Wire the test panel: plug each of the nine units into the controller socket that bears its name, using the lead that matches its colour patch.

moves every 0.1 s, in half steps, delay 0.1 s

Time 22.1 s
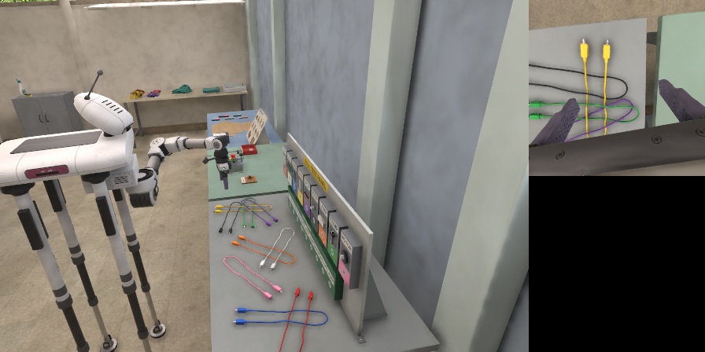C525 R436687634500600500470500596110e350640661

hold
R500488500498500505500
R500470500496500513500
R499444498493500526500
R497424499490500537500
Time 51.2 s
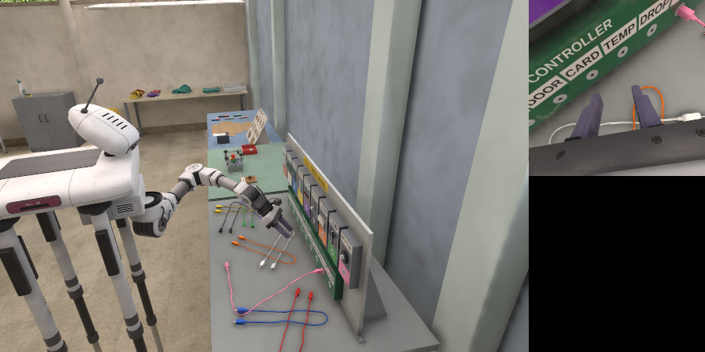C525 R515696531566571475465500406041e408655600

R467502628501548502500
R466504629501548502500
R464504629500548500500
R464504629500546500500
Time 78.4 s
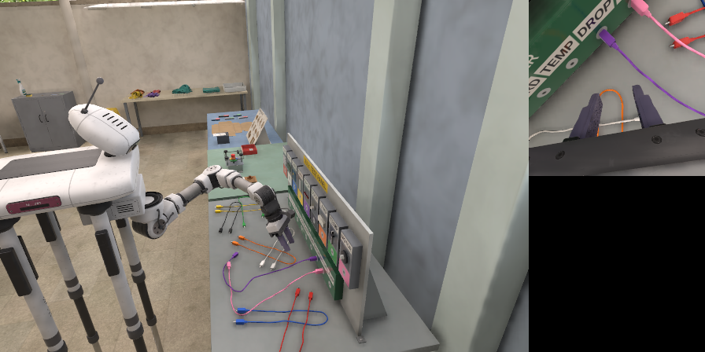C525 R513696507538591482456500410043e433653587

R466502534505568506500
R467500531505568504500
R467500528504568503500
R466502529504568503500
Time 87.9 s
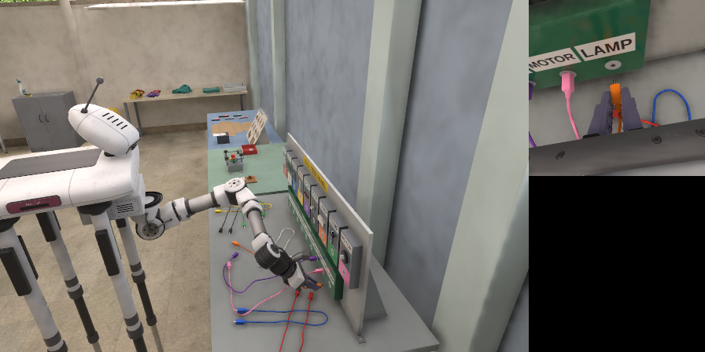C525 R534705461570570513518500402013e464648538

R526502507
R525500505
R522500504
R524500503
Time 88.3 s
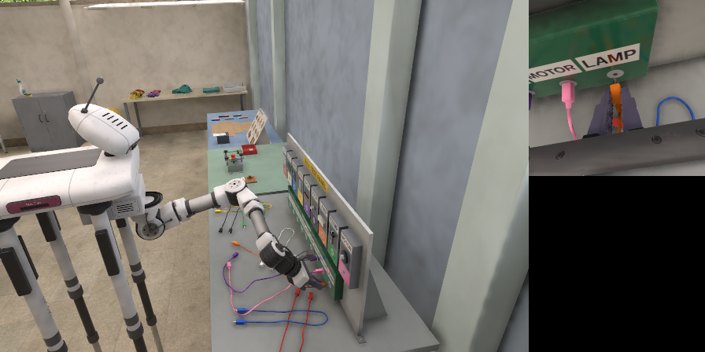C525 R538705462570571512518500402013e464649538

R527502504
R532502510
R530502509501500497500
R525504509
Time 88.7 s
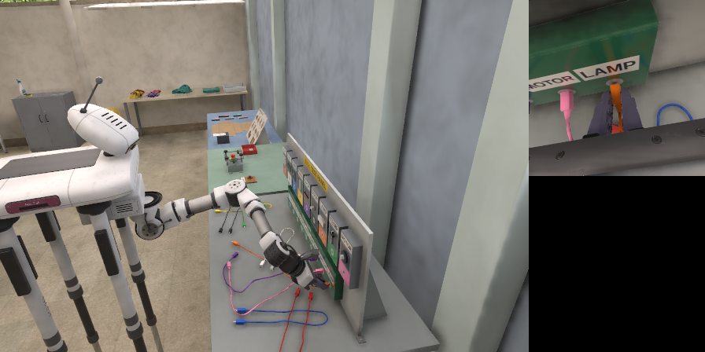C525 R541704462569571512517500401013e464650537

R521502509
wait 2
R513502507
R502502504
R496502502
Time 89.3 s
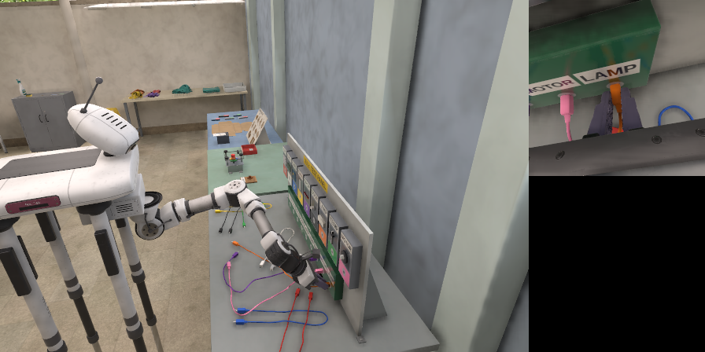C525 R542705462569571511516500401013e464650537

hold
hold
R499500503501498502517
hold
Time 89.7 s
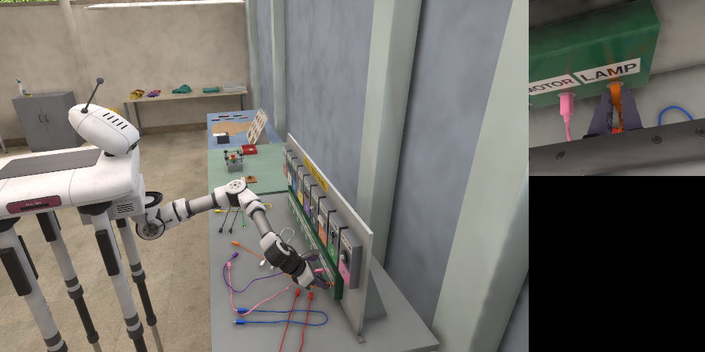C525 R542705462570570511516500401013e464650537

hold
hold
R498500501
hold
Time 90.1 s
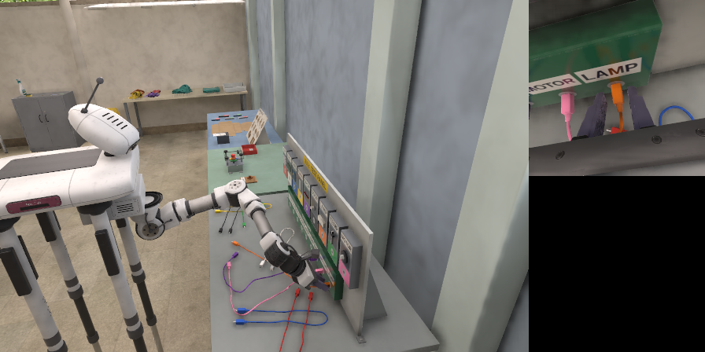C525 R541705462570571512517500401030e464650537

R495496498
R482482496500504500500
R463468499500510500508
R439458514500522500500
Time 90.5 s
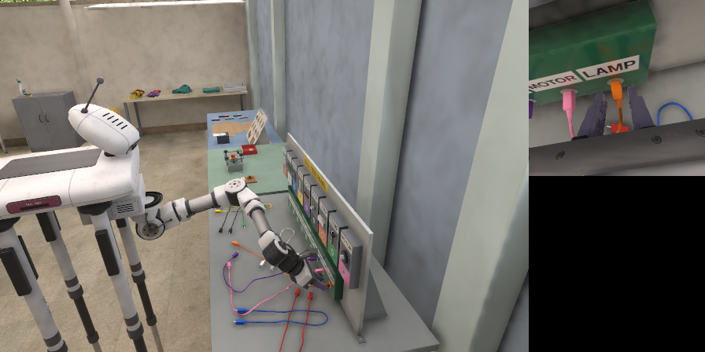C525 R539702462570571511515500401030e464649538

R428460531500534500512
R437476544500548500500
R450492546500558500500e436492624
R459502546500564500500
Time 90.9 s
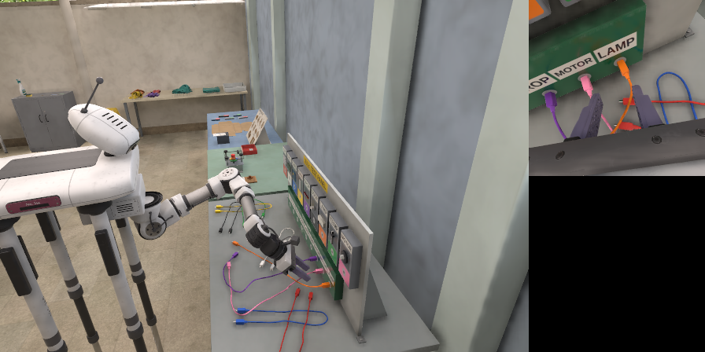C525 R526696468571570492489500401042e456644554

R463502542500564500500
R466502538501564502500
R465502536501564502503
R468502537499564503500
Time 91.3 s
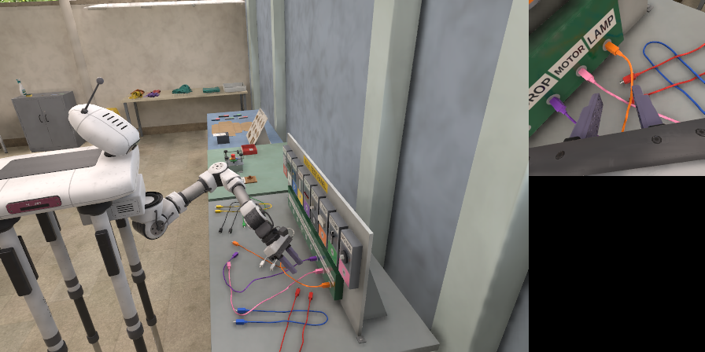C525 R519696475562571466452501412042e442645576

R468500537498564501500
R468500535500564500500e464572548
R466502534500564500500
R465502536500566500500
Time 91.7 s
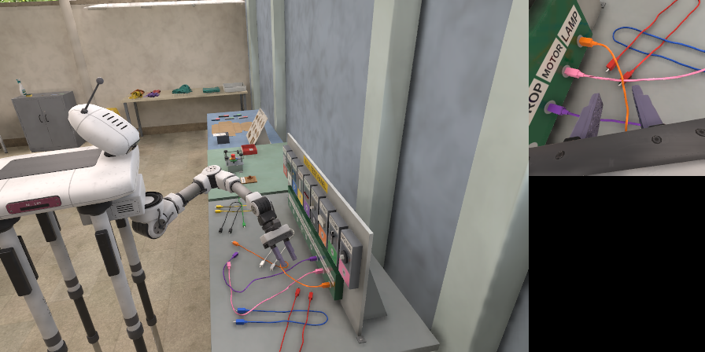C525 R511696483538571440416500446042e432653587

R462502540500566500500
R460506541500566500500
R458512545501562502500
R454528551503558501500
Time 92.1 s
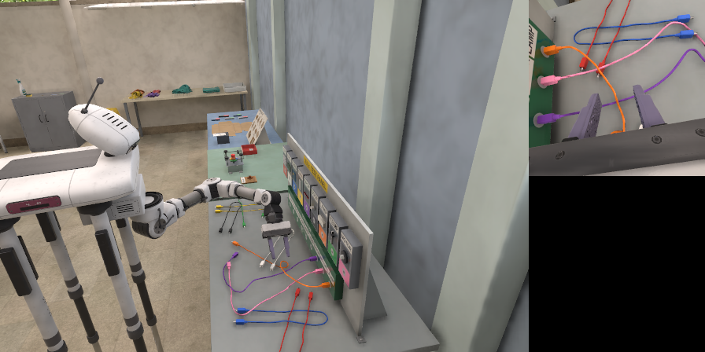C525 R503697492508570429401500489045e430670590

R455540553502548499500
R471548535500532500500
R489542517501516502500
R497526504
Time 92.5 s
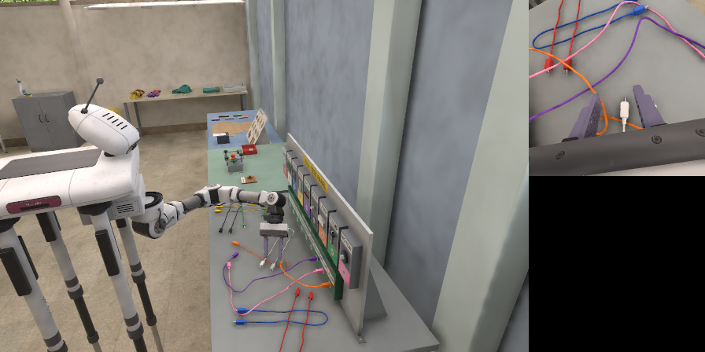C525 R496704500488570430401500517045e428678591

hold
hold
hold
R504516507500502500482
R505532513500504500500
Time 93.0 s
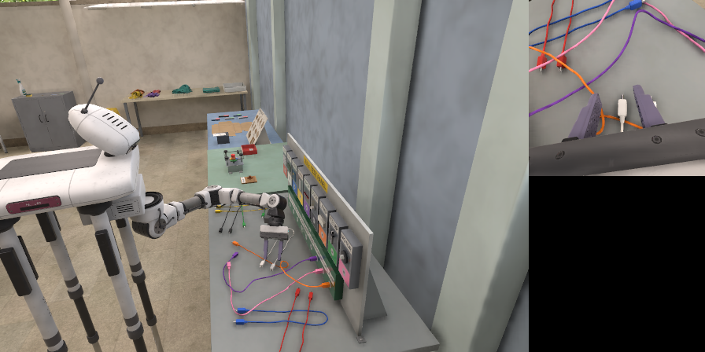C525 R496706500487571430402500518045e429679590

R505544513500504500500
R503544510
R500538504502502499500
R501530502
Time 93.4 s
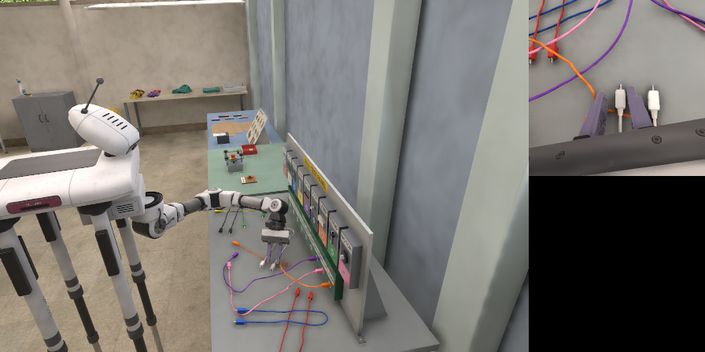C525 R497714503485570431402500521027e428684590

R500518500
hold
R500506500500500500473
hold
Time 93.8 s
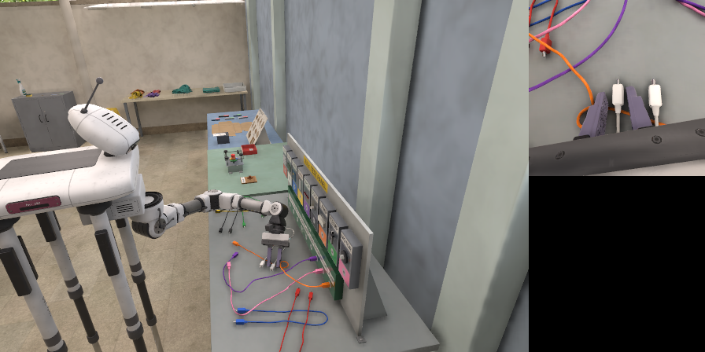C525 R497717503485571431402501521027e428685589

hold
hold
hold
hold
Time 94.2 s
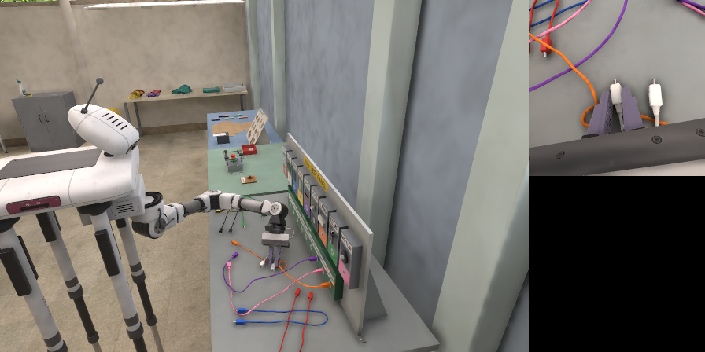C525 R497717503486570430402501521013e428686590

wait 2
R500492504
R500476509
R502456512
R503448514
